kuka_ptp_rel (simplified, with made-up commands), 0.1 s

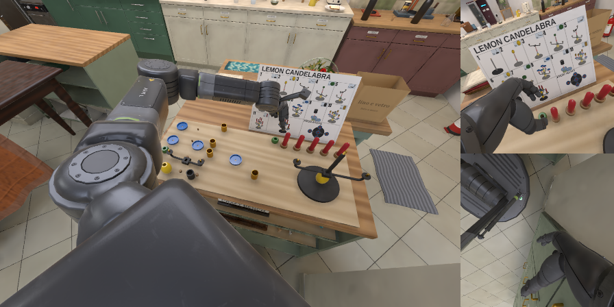R joints -32 12 0 115 0 -106 0, 38 -295 735, -86 -17 -48, 50 -10 -86, 96, tips 15 -12 123, 24 105 124, 6 106 125, -10 40 66, -21 39 60. L joints 78 54 -92 99 43 -56 98, 569 254 985, 18 -32 -93, -87 -50 0, 47, tips 15 -16 124, 24 -78 125, 6 -78 125, -10 -41 66, -21 -40 59. Torso joints 380. Base. Head 44 53. Camera 43 53 1464, 43 42 -80, 69 -72 0

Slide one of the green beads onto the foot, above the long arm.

L: PTP_REL {A1 -2.32, A2 -0.45, A3 0.00, A4 -1.92, A5 -1.86, A6 2.42, A7 0.69}
L: GRIP(47.2)
